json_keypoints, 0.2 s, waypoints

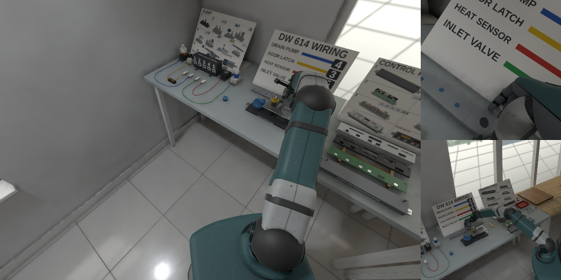R 719 -374 23, 15 14 -98, 69 -73 0, 31, tips 15 15 124, 15 78 125, 6 44 74. Base. Camera 14 159 657, 61 -11 -78, -18 -98 0
{"arm": {"points": [700.8, -390.8, 140.9, 701.1, -355.2, 23.5, 736.0, -392.3, 23.5], "thumb": [15.2, 14.9, 124.4], "index": [15.0, 78.2, 125.5], "middle": [6.1, 43.5, 74.0]}, "base": [0.0, 0.0, 0.000]}

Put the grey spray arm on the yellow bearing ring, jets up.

{"arm": {"points": [700.7, -390.7, 131.1, 703.3, -357.4, 13.6, 734.1, -390.3, 13.6], "thumb": [15.2, 19.3, 124.4], "index": [15.0, 73.4, 125.5], "middle": [6.1, 43.5, 73.9]}}
